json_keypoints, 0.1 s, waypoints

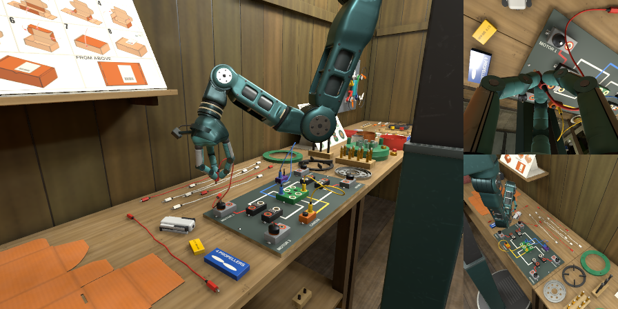R 317 266 166, 0 -16 -99, -1 -99 16, 5, tips 0 -10 149, 10 6 151, -10 6 151. Base. Camera -172 689 396, 69 -68 -27, -71 -71 -3
{"arm": {"points": [317.0, 285.4, 284.1, 317.2, 278.2, 163.6, 316.9, 253.3, 167.8], "thumb": [0.0, -9.8, 149.5], "index": [9.8, 5.6, 150.8], "middle": [-10.1, 5.8, 151.0]}, "base": [0.0, 0.0, 0.000]}

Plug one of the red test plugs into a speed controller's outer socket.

{"arm": {"points": [300.1, 238.8, 261.1, 298.8, 223.4, 139.2, 298.2, 173.2, 157.2], "thumb": [0.0, 15.1, 131.5], "index": [-27.2, -13.3, 116.8], "middle": [27.9, -14.2, 116.0]}, "base": [-0.2, 0.0, 0.000]}
